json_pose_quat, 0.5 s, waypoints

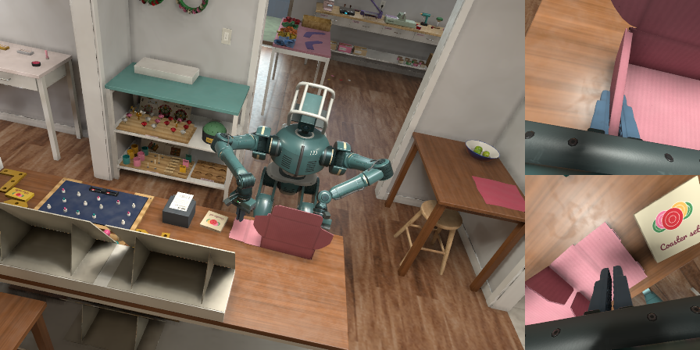R 553 -233 88, 0 1 -100, -47 -88 0, 5. L 555 109 30, 65 -5 -76, -5 -100 2, 9. Base. Camera 1759 -165 1233, -80 0 -59, -12 98 16
{"right": {"position": [0.553, -0.233, 0.088], "rotation": [0.003, -0.970, 0.245, 0.001], "gripper": 0.005}, "left": {"position": [0.555, 0.109, 0.030], "rotation": [0.019, 0.938, -0.021, 0.345], "gripper": 0.009}, "base": [0.000, 0.000, 0.000]}

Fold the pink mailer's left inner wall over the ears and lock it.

{"right": {"position": [0.559, -0.276, 0.057], "rotation": [0.005, -1.000, 0.018, -0.004], "gripper": 0.000}, "left": {"position": [0.559, 0.117, 0.013], "rotation": [0.015, 0.939, -0.018, 0.343], "gripper": 0.008}}
